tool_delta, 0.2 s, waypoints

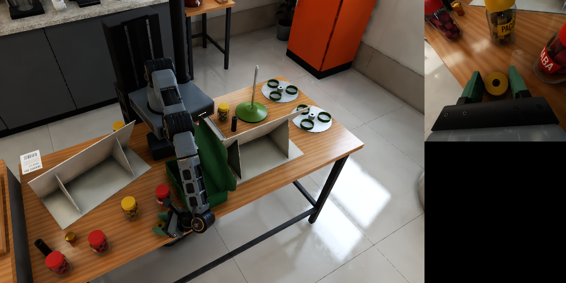R -193 1038 554, -86 47 18, 20 0 98, 50. Base. Camera 1864, 0 73 69, 100 0 0

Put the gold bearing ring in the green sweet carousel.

R500500501501501500482 B500500500
